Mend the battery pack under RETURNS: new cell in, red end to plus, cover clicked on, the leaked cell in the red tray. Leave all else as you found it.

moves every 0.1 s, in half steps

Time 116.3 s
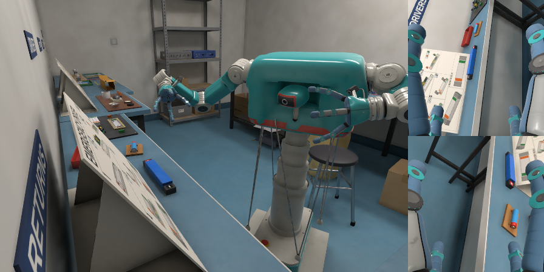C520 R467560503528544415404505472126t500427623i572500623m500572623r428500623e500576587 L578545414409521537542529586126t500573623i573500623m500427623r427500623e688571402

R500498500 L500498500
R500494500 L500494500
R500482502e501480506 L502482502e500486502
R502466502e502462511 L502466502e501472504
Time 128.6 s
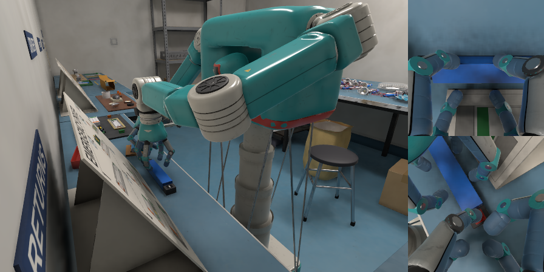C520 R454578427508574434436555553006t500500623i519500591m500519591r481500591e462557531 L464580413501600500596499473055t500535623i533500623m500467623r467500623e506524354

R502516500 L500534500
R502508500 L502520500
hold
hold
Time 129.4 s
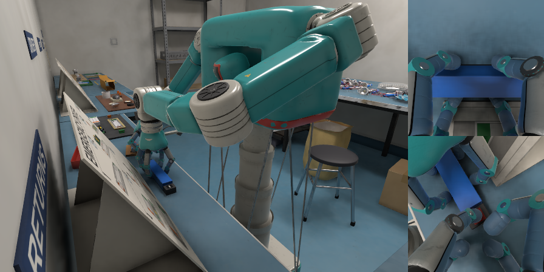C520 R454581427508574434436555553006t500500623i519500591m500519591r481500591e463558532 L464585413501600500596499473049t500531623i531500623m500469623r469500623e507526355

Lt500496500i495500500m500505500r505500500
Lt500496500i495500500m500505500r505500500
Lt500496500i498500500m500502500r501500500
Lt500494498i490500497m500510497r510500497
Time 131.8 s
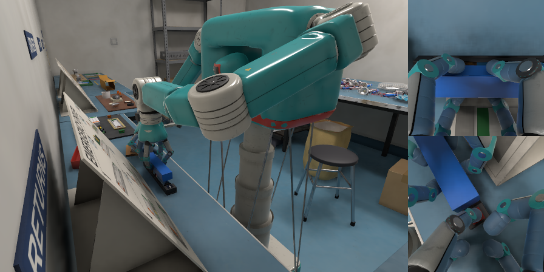C520 R454582427508573432435556552006t500500624i519500591m500519591r481500591e464558532 L464579413501600500596500473037t500524621i526500622m500474622r474500622e506523354

Rt500502499
hold
hold
L508480487
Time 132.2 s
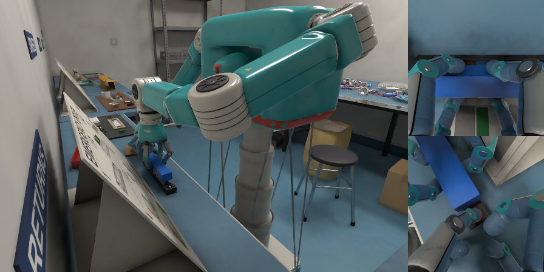C520 R454582427508573432435556552006t500500624i519500591m500519591r481500591e464558532 L464579412501600500596499473037t500524621i526500622m500474622r474500622e506523354

L517460472e512490468
L530456454499500504500e523490449
R502510500 L543462440497500506500e536488433
R502490500 L551462430497500508500e545484425
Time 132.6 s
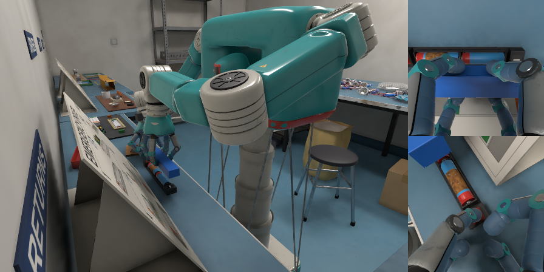C520 R454582427508574433436555553006t500500624i519500591m500519591r481500591e464558532 L471570401497600499596503473037t500524621i525500622m500474622r474500622e511520343

R502464498504500501500t500502498 L558464425497500508500e556482420
R506442489507496505500t500501499 L562464423497502508500e564480422
R512436478515488509500t500499500 L562466423495500507500e569478427
R519442461528480515500 L562470421495500507500e575476432
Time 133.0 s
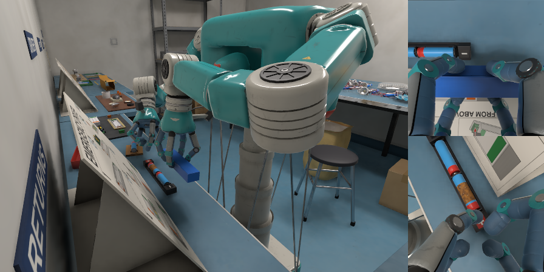C520 R456571424509580440430548553004t500501622i519500591m500519591r481500591e457555526 L484563384490599496596508473037t500524621i525500622m500474622r474500622e525516326

R527448448539472521500 L562470421497500506500t500469480i455499462m500545461r545499461e582474437
R532456441545468524500t500499501 L564472424497500506500
R533464437545466522500 L561476429497500506500
R535478437548464518500e467416350 L550482444497500504500
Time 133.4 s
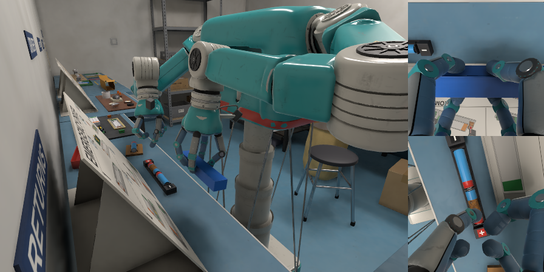C520 R462564411505596472412518545006t500500623i519500591m500519591r481500591e444543495 L497558367485599494595512472037t500524621i525500622m500474622r474500622e544510313

R533488439548464514500e477396360 L535486459498500502500i455499462r545499461
R525494449541470511500e493406387 L518492479i455499462r545499461
R521496463529478507500e506430416 L507496495i455499462r545499461
R511498482515486505500e506462454 Li455499462r545499461
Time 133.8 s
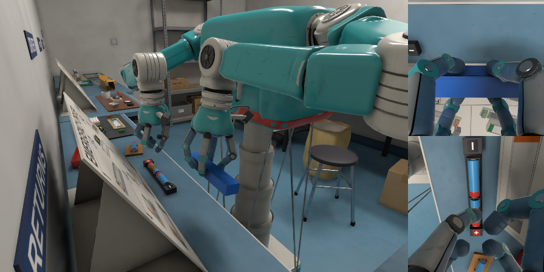C520 R468563402500600500404500528006t500500623i519500591m500519591r481500591e442523470 L500557363485599493595513472037t500524621i525500622m500474622r474500622e552506309

Re502488486 L500496502i455499462r545499461
R502498500 Li455499462r545499461
Li455499462r545499461
Li455498462r545499461
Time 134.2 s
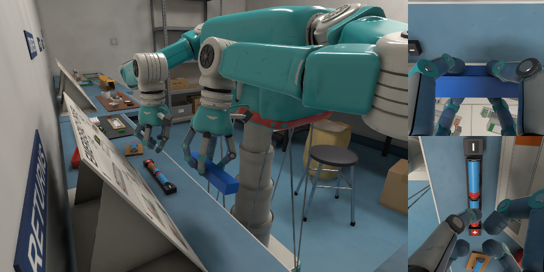C520 R468563401500600500404500527006t500500623i519500591m500519591r481500591e442522468 L500557363485599493595512472037t500524621i525500622m500474622r474500622e552506309

Li455498462r545498461
Rt500496501i501500503m500501503r499500503 Li455498462r545498461
Rt500479506i508500518m500508518r492500518 Li455498462r545498461
Rt500454507i528500531m500529531r472500531 Li455498462r545498461
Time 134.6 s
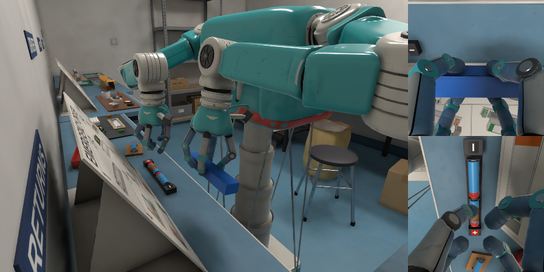C520 R468563401500600500404500527013t500494625i521500596m500520596r479500596e442522468 L500557363485599493595512472037t500524621i525500622m500474622r474500622e552506309

Rt500440501i542500529m500543529r458500529 Li455498462r545498461
Rt500449495i545500515m500545515r455500515 Li455498462r545498461
Rt500470493 Li455498462r545498461
Rt500486494m500514498 L502498500500500502500i455498462r545498461
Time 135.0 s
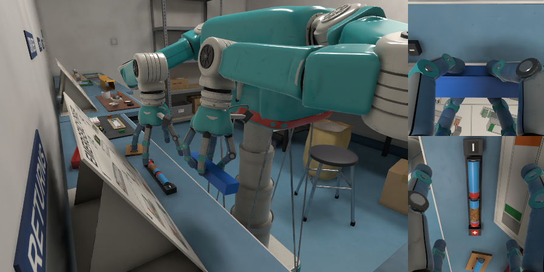C520 R468563401500600500404500527126t500431625i570500624m500570624r430500624e442522468 L500557363485599493595513472037t500524621i525500622m500474622r474500622e552506309

Ri505500499r495500499 Li455498462r545498461
Li455498462r545498461
R500500502t500508500i492500500m500492500r508500500 Li455498462r545498461
R499504508t500515500i488500500m500488500r512500500e493494507 Li455498462r545498461
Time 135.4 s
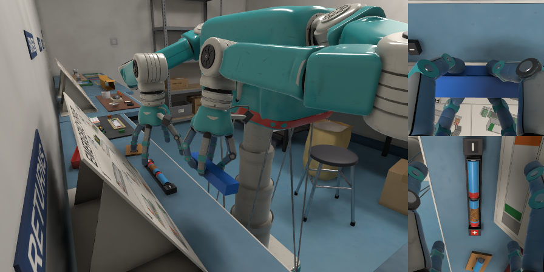C520 R468564402500600500404500527122t500432623i568500624m500568624r432500624e442522468 L500557363484599493595513472037t500524621i525500622m500474622r474500622e552507309

R496510511t500513500e488490512 Li455498462r545498461
R496510511t500508500i491500499m500490499r509500499e490490512 Li455498462r545498461
R496510511t500505500i490500499m500490499r510500499e492496513 Li455498462r545498461
R496510513t500504500i489500500m500489500r511500500 Li455498462r545498461
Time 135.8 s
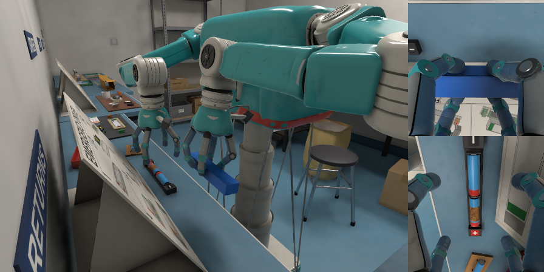C520 R466567404500600500404500527097t500444623i555500623m500554623r445500623e440520470 L500557363484599493595513472037t500524621i525500622m500474622r474500622e553506309

R496510513t500505500i488500500m500488500r512500500 Li455498462r545498461
R496510511t500506500i488500500m500488500r512500500 Li455498462r545498461
R496510511t500507500i488500500m500488500r512500500 Li455498462r545498461
R496510511t500508500i488500500m500488500r512500500 Li455498462r545498461
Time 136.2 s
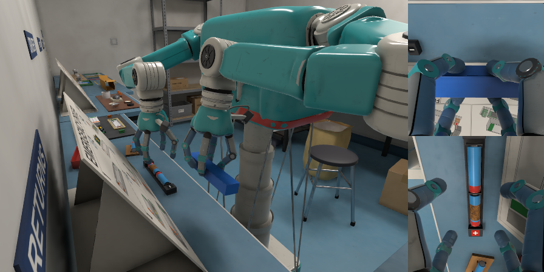C520 R465569407500600500404500527076t500451623i542500623m500541623r458500623e439522473 L500557363484599493595513472037t500524621i525500622m500474622r474500622e552507309

R496510511t500508500i488500500m500488500r512500500 Li455498461r545498460
R496510513t500508500i488500500m500488500r512500500 Li455498461r545498460
R496510513t500511500i489500500m500489500r511500500 Li455498461m500545460r545498460
R496510511t500512500i494500500m500495500r506500500 Li455498461r545498460
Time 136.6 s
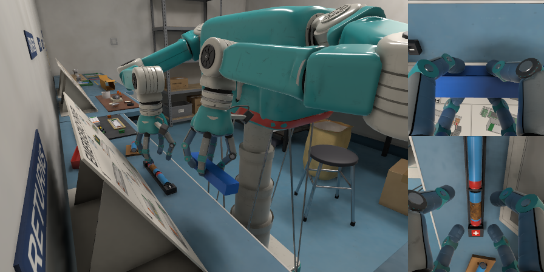C520 R464572409500600500404500527052t500463623i529500623m500528623r471500623e438523476 L500557363484599493595513472037t500524621i525500622m500474622r474500622e552507309

R496510511t500512500i495500500m500496500r505500500 Li455498461r545498460
R496510511t500503499i495500499m500495499r505500499 Li455498461r545498460
R496510511t500509497i483500494m500483494r517500494 Lt500469481i455498461r545498460
R496510511t500503499i497500499m500497499r503500499 Li455498461r545498460
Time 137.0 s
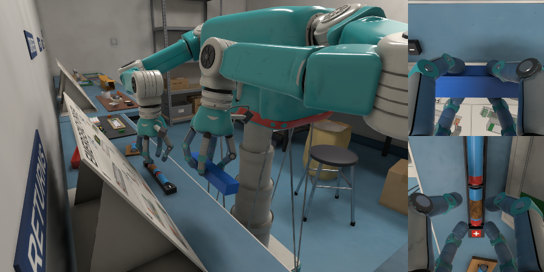C520 R463575411500600500404500527032t500473622i518500621m500518621r482500621e438525479 L500557363484599493595513472037t500524621i525500622m500474622r474500622e552507309

R496510511t500511497i488500495m500489495r512500495 Li455498461r545498460
R496510513t500500502i508500503m500508503r492500503 Li455498461r545498460
R498512512t500499502 Li455498461r545498460
R498514510t500497502 Li455498461r545498460
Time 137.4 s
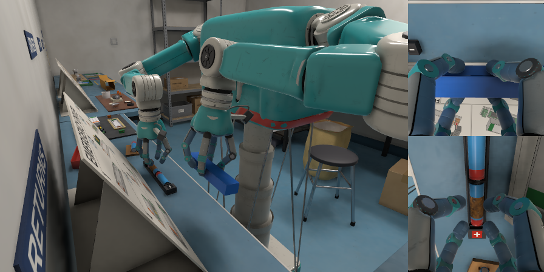C520 R462578414500600500404500527034t500475623i522500623m500523623r478500623e437526482 L500557363484599493595513472037t500524621i525500622m500474622r474500622e552507309

R499516508 Li455498461r545498460
R499520504 Li455498461r545498460
R500522502 Li455498461r545498460
R502522500 Li455498461r545498460
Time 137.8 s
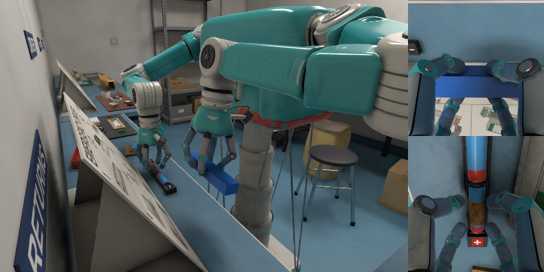C520 R461583415500600500404500527036t500475623i525500623m500525623r475500623e438529483 L500557363484599493595513472037t500524621i525500622m500474622r474500622e552507309

R502518500 Li455498461r545498460
Lt500470481i455498461r545498460
Li455497461r545498460
Rt500504500i495500500m500495500r505500500 Li455497461r545498460
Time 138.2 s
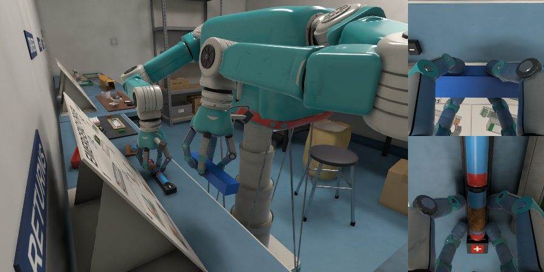C520 R461585415500600500404500527036t500475623i525500623m500525623r475500623e438530483 L500557363484599493595513472037t500524621i526500622m500474622r474500622e552507309

Rt500505500 Li455497461m500546459r545497460
Rt500505500i494500500m500494500r506500500 Li455497461r545497460
Rt500505500i499500500m500497500r503500500 Li455497461r545497460
Rt500505498i491500496m500491496r509500496 Li455497461r545497460
Rt500514492i478500488m500478488r522500488 Li455497461r545497460
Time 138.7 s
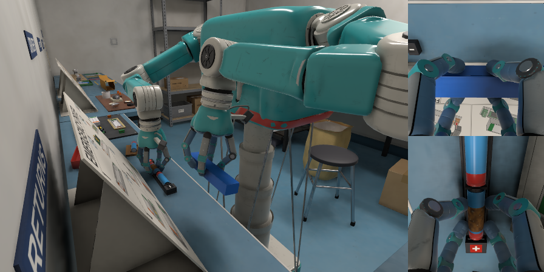C520 R461585414500600500404500527029t500480624i522500624m500522624r478500624e438530483 L500557363484599493595513472037t500524621i526500622m500474622r474500622e552507309

Rt500521486i467500478m500467478r533500478 Lt500470482i455497461r545497460
Rt500523486i465500476m500465476r535500476 Li455497461r545497460
Li455497461r545497460
R502498500504498503500 Li455497461r545497460
R502498498509498506500 Li455497461r545497460
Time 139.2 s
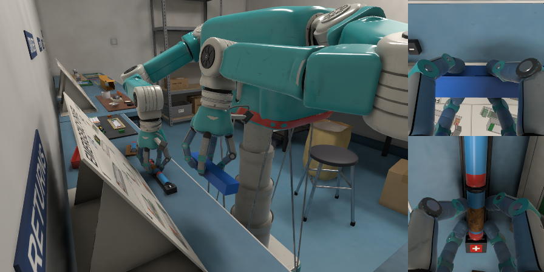C520 R461585414498600502404498526028t500480623i522500624m500522624r478500624e439530482 L500557363484599493595513472037t500524621i526500622m500474622r474500622e552507309

R502498498513500506500 Li455497461r545497460
R502498500513500506500 Li455497461r545497460
Li455497461r545497460
Rm500471480r529500480 Li455497461r545497460
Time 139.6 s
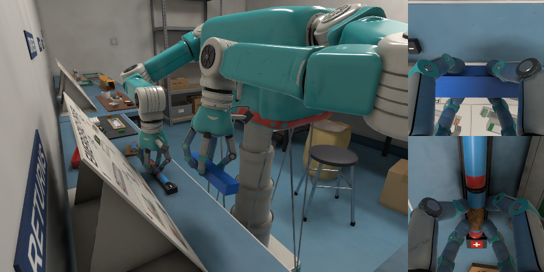C520 R462584414495600508404493526022t500481622i521500624m500517622r483500622e440528478 L500557363484599493595513472037t500524621i526500622m500474622r474500622e552507309

R500502502502500500500 Li455497461r545497460
Li455497461r545497460
Li455497461r545497460
Rt500521487i466500477 Li455497461r545497460
R502500502496500499500t500516492i473500484m500478487r522500487 Li455497461r545497460
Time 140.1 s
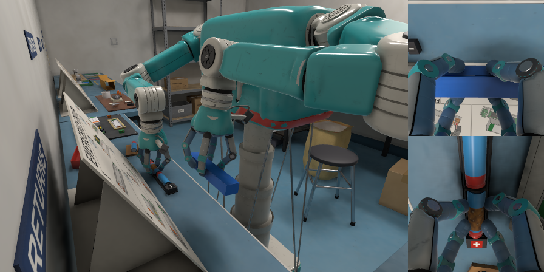C520 R462584414496600509404493526022t500481622i521500624m500517622r483500622e440528478 L500557363484599493595513472037t500524621i526500622m500474622r474500622e552507309

R499500504490500496500t500505497i488500494m500493496r507500496 Li455497461r545497460
R499498504487500494500t500497501i500500499m500504501r496500501 Li455497461r545497460
R499496504489500494500t500501500i494500498m500498500r502500500 Li455497461r545497460
R502494502492500497500t500509496i483500492m500486494r514500494 Li455497461r545497460
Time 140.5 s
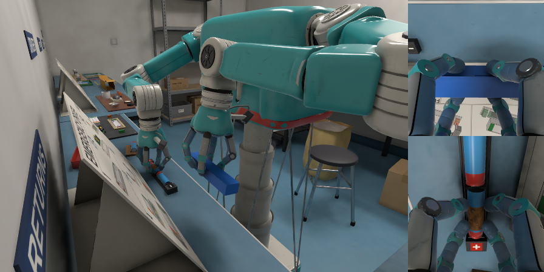C520 R461584415500600501404500526024t500480622i520500623m500518622r481500622e438530483 L500557363484599493595513472037t500524621i526500622m500474622r474500622e552507309

Rt500517491i475500487m500475486r525500486 Li455497461r545497460
R500498500t500518490i476500486m500473483r528500482 Li455497461r545497460
R500496500t500516491i474500484r527500483 Li455497461r545497460
R502482500 Li455497461r545497460
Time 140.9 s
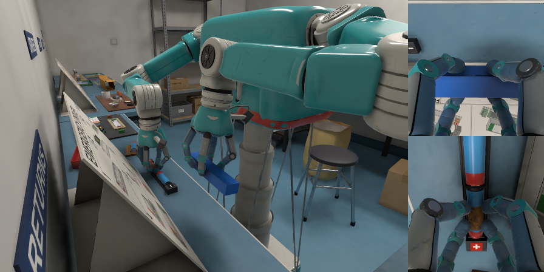C520 R461584415500600500404500526021t500483621i517500622m500518622r482500622e438530483 L500557363484599493595513472037t500524621i526500622m500474622r474500622e552507309

R500464500e490480498 Lt500471483i455497461r545497460
R497454504493502505500e486476508 Li455497461r545497460
R493450507482504511500e483480528 Li455497461r545497460
R479436517464506520500 Li455497461r545497460
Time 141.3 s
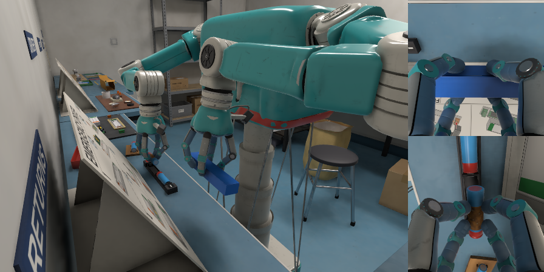C520 R460573415494599490404497529021t500483621i517500622m500518622r482500622e436525486 L500557363484599493595513472037t500524621i526500622m500474622r474500622e553506309

R461424528453508528500 Li455497461r545497460
R440426540454510529500 Li455497461r545497460
R422438550465512526500 Li455497461r545497460
R409460555484514520500 Li455497461r545497460
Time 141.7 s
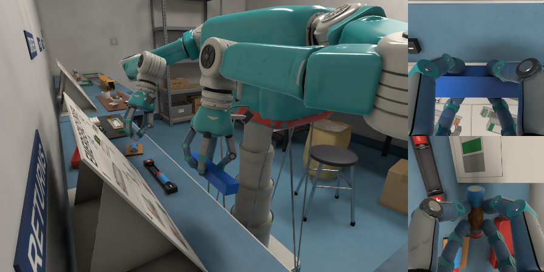C520 R447560423474590464408488537021t500483621i517500622m500518622r482500622e431520507 L500557363484599493595513472037t500524621i526500622m500474622r474500622e553506309

R401478556500514510500e493462576 Li455497461r545497460
R399498556518516499500e494460550 Li455497461r545497460
R404512552530518491500e494468521 Li455497461r545497460
R426520540533516487500 Li455497461r545497460
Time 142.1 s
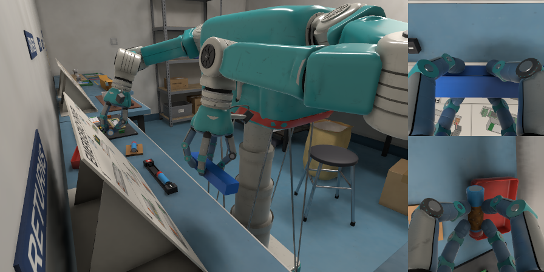C520 R425559435470592477413483546021t500483621i517500622m500518622r482500622e429513518 L500557363484599493595513472037t500524621i526500622m500474622r474500622e553506309

R451522528531512487500 Li455497461r545497460
R478514512520508491500 Li455497461r545497460
Li455497461r545497460
R502496502 Li455497461r545497460
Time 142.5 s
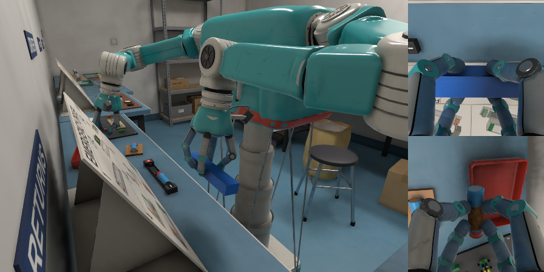C520 R419563439475597493415482549021t500483621i517500622m500518622r482500622e429512515 L500557363484599493595513472037t500524621i526500622m500474622r474500622e553506309

Li455497461r545497460
R496500501 Li455497461r545497460
R475512504500498502500 Li455497461r545497460
R452524506 Li455497461r545497460
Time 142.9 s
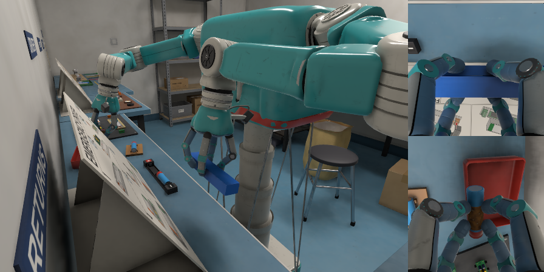C520 R415565439474596492415481549021t500483621i517500622m500518622r482500622e429512515 L500557363484599493595513472037t500524621i526500622m500474622r474500622e552506309

R438532508500498500500 Li455497461r545497460
R440538508500496500500 Li455497461r545497460
R456538507 Li455497461r545497460
R475536504 Lt500471484i455497461r545497460
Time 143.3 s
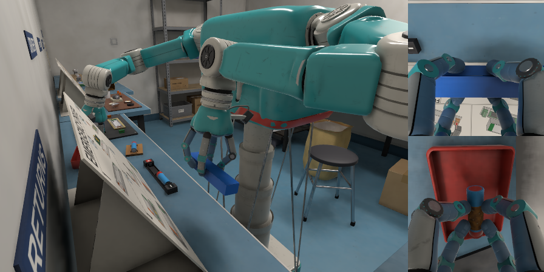C520 R403574440475596492414481547021t500483621i517500622m500518622r482500622e430515516 L500557363484599493595513472037t500524621i526500622m500474622r474500622e552506309

R489534502 Li455497461r545497460
R496534501 Li455497460m500546458r545497459
R500534502500500502500 Lt500471483i455497460r545497459
R502532502i475500484m500474483e503512496 Li455497461m500546459r545497460
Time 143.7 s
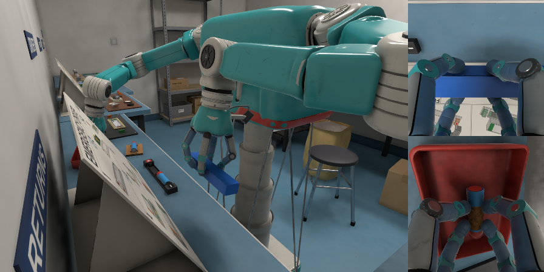C520 R402582441474596492414481547021t500483621i517500622m500518622r482500622e431519515 L500557363484599493595513472037t500525622i526500622m500474622r474500622e552506309

R502518500t500510495i481500490m500481489r520500489 Li455497460r545497459
Rt500501499i495500497m500495497r506500497 Li455497461r545497460
Rt500494502i505500501m500505501r496500501 Li455497460r545497459
Rt500492502i507500501m500507501r494500501 Li455497460r545497459
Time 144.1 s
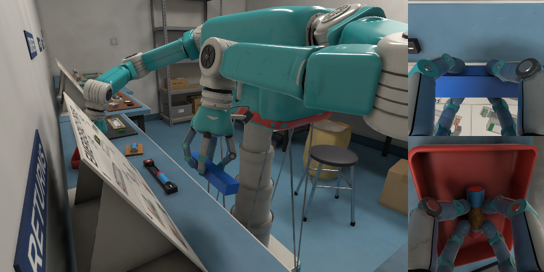C520 R402583440474596492414481547025t500481622i519500622m500519622r481500623e431520515 L500557363484599493595513472037t500525622i526500622m500474622r474500622e552507309

Rt500492502i508500501m500507501r493500501 Li455497460r545497459
Ri506500501 Li455497460r545497459
Rt500499500i502500500m500502500r498500500 Li455497460r545497459
Rt500501500m500499500 Li455497460r545497459
Ri499500500m500499500r501500500 Li455497460r545497459
Li455497460r545497459
Li455497460r545497459
Li455496460r545497459
R502494500t500496500i504500500m500504500r496500500 Li455496461r545497460
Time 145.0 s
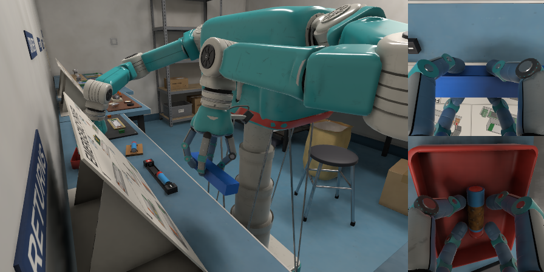C520 R402584440474596492414481547034t500476623i524500623m500524623r476500623e431520515 L500557363484599493595513472037t500525622i526500622m500474622r474500622e552507309

R502470500t500493500i508500500m500508500r492500500 Li455496461r545497460
R502444502t500493500i507500500 Li455496460r545497459
R508426503496500499500 Li455496460m500546458r545496459
R517418507492500501500 Li455496460r545496459
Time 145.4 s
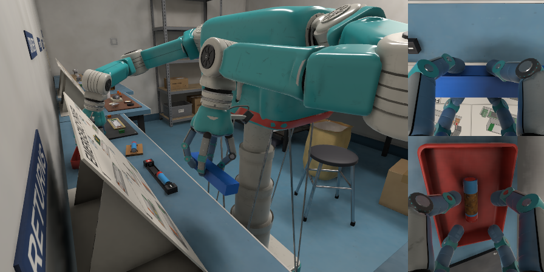C520 R402576441474596492414481547048t500469623i530500623m500530623r469500623e430515517 L500557363484599493595513472037t500525622i526500622m500474622r474500622e552507309

R542416513486502502500 Lt500471484i455496461m500546459r545496460
R567420522483502503500e504466558 Li455496461r545496460
R588440529487502502500e507474552 Li455496461r545496460
R598468533494502497500e508486536 Li455496460m500546458r545496459
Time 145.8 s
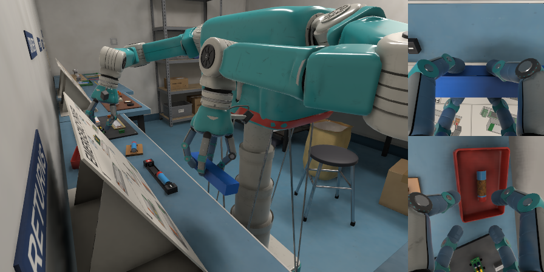C520 R416558445472594481415484550050t500468623i532500623m500532623r468500623e430509527 L500557363484599493595513472037t500525622i526500622m500474622r474500622e552507309

R596494531510504479500 Li455496460r545496459
R583510526522504465500 Li455496461m500546459r545496460
R555514513527502462500 Li455496460r545496459
R529512507524502468500 Li455496461r545496460
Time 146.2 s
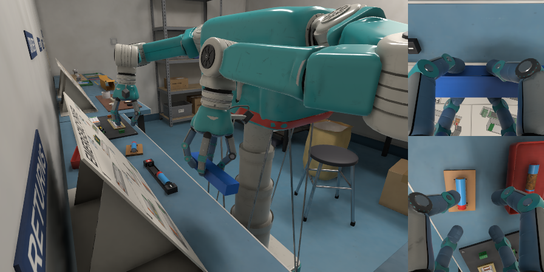C520 R434559451491599494414496551050t500468623i532500623m500532623r468500623e430509526 L500557363484599493595513472037t500525622i526500622m500474622r474500622e552507309

R512506502514502480500 Li455496460r545496459
Li455496460r545496459
Li455496460r545496459
Li455496460r545496459
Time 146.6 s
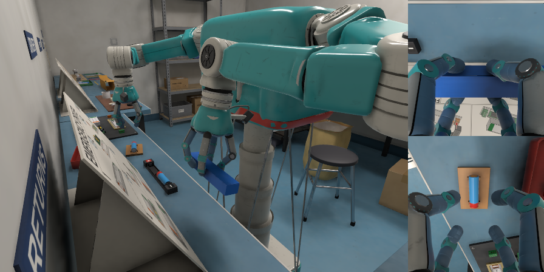C520 R435560451500600500414500551050t500468623i532500623m500532623r468500623e430510523 L500557363484599493595513472037t500525622i526500622m500474622r474500622e552507309

R500502502t500505500i496500500m500496500r505500500 Li455496460r545496459
R501522508t500506499i492500498m500492498r508500498 Li455496460r545496459
R502546514t500503500i497500500m500497500r504500500 Lt500472484i455496461r545496460
R501558516t500506498i491500497m500491497r509500497 Li455496461r545496460
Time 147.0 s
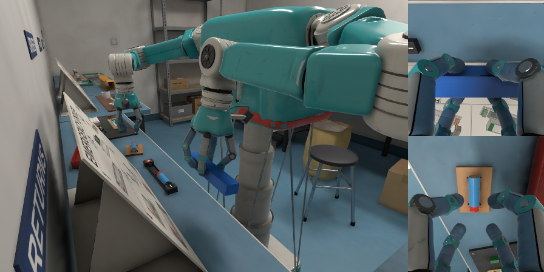C520 R435567453500600500414500551040t500473623i527500622m500527622r474500623e431512525 L500557363484599493595513472037t500525622i526500622m500474622r474500622e552507309

R501558516t500512496i484500494m500484494r517500494 Li455496460m500546458r545496459
R502548513t500499501i501500501m500501501r499500501 Li455496460r545496459
R503534507t500495502 Li455496461r545496460
R502526502 Li455496461m500545460r545496460
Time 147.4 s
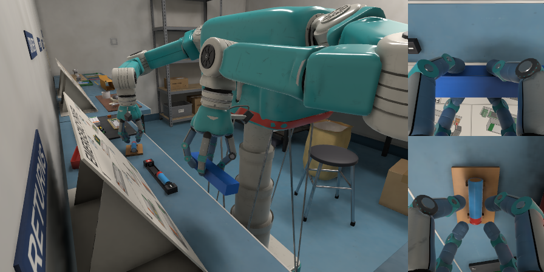C520 R435577455500600500414500551036t500474623i524500623m500524623r476500623e433518527 L500557363484599493595513472037t500525622i526500622m500474622r474500622e552507309

R502524502r495500501 Li455496461r545496460
R502524502 Li455496461m500545459r545496460
R502522502 Li455496461r545496460
R502512500 Li455496461r545496460
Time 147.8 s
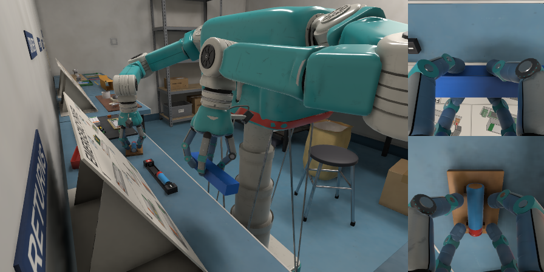C520 R435583455500600500414500551040t500473623i527500623m500527623r473500623e434521527 L500557363484599493595513472037t500525622i526500622m500474622r474500622e552507309

Li455496461r545496460
Li455496461r545496460
Rt500505500i496500500m500496500r504500500 Li455496461r545496460
Rt500506500i495500500m500495500r505500500 Li455496461r545496460
Rt500506500i495500500m500495500r505500500 Li455496461r545496460
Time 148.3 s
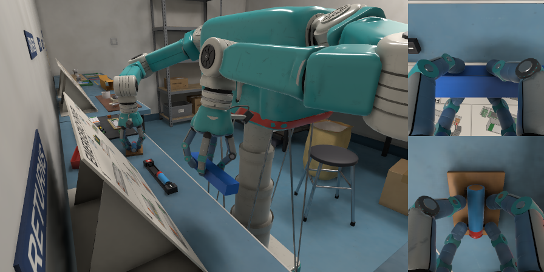C520 R435583455500600500414500551033t500477623i523500623m500524623r476500623e434521527 L500557363484599493595513472037t500525622i526500622m500474622r474500622e552507309

Rt500506500i495500500m500495500r505500500 Li455496461r545496460
Rt500506500i495500500m500495500r505500500 Li455496461r545496460
Rt500506500i495500500m500495500r505500500 Li455496461r545496460
Rt500500499i499500500m500499500r505500500 Li455496461r545496460
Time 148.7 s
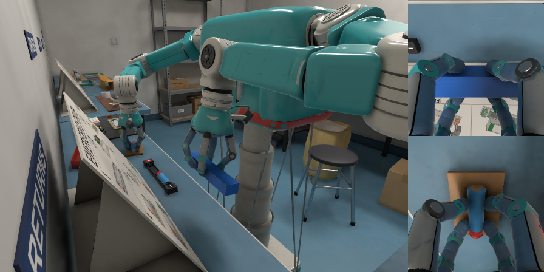C520 R435583455500600500414500551025t500481624i520500624m500520624r481500624e434521527 L500557363484599493595513472037t500525622i526500622m500474622r474500622e552507309

Rt500506497i492500497m500492497r506500497 Li455496461r545496460
Rt500514493i481500490m500481490r517500491 Li455496461r545496460
Rt500520489i472500483m500472483r525500484 Li455496461r545496460
Rt500520488i472500482m500472482r526500483 Li455496461r545496460
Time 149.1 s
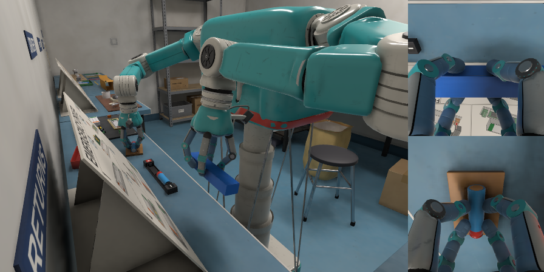C520 R435583455500600500414500551021t500484623i518500623m500518623r483500623e434521527 L500557363484599493595513472037t500525622i526500622m500474622r474500622e552507309

Li455496461r545496460
Rt500518489 Li455496461r545496460
Rr526500483 Li455496461r545496460
Rt500518490 Li455496461r545496460
R502494500 Li455496461r545496460
R502476500 Li455496461r545496460
R502458498499500504500 Li455496461r545496460
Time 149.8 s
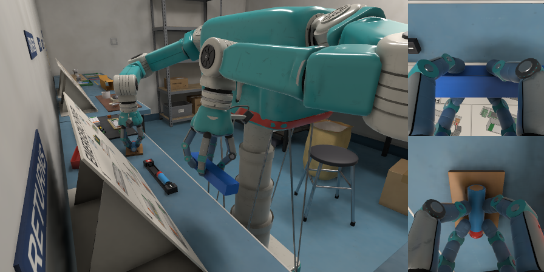C520 R435581455500600500414500551020t500484622i518500623m500518623r483500622e433520527 L500557363484599493595513472037t500525622i526500622m500474622r474500622e552507309

R507456493489496518500 Li455496461r545496460
R515462482476494532500 Li455496461r545496460
R528466464467490541500e504502511 Li455496461r545496460
R542468444458488542500 Li455496461r545496460
